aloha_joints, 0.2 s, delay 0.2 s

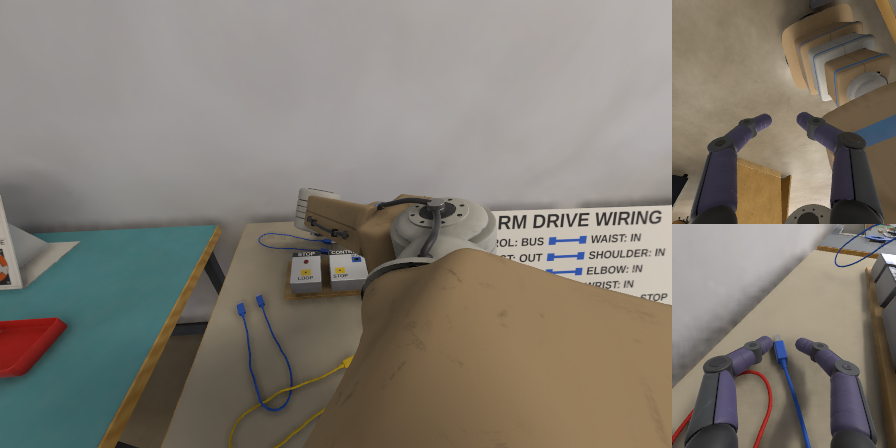R joints 71 24 126 92 -1 2 22, 6 -798 854, -57 -72 -40, -78 62 0, 26, tips 0 -21 146, 0 21 146. L joints 145 41 -100 132 -84 59 -108, 213 261 1084, -22 3 -98, -30 -95 4, 28, tips 0 23 146, 0 -22 147. Torso joints 463. Base. Head -65 38. Camera 60 -80 1345, 33 -71 -62, -91 -42 0
[2.530, 0.715, -1.753, 2.310, -1.463, 1.024, -1.893, 0.22, 0.000, 0.023, 0.146, 0.000, -0.022, 0.147, 1.247, 0.426, 2.199, 1.604, -0.017, 0.029, 0.385, 0.20, 0.000, -0.021, 0.146, 0.000, 0.021, 0.146, 0.463, 0.000, 0.000, 0.000, -1.133, 0.663]

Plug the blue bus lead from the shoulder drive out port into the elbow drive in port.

[2.529, 0.715, -1.754, 2.310, -1.464, 1.024, -1.893, 0.23, 0.000, 0.024, 0.146, 0.000, -0.022, 0.147, 1.164, 0.426, 2.252, 1.501, -0.059, 0.108, 0.447, 0.12, 0.000, -0.017, 0.146, 0.000, 0.016, 0.147, 0.463, 0.000, 0.000, 0.000, -1.133, 0.663]
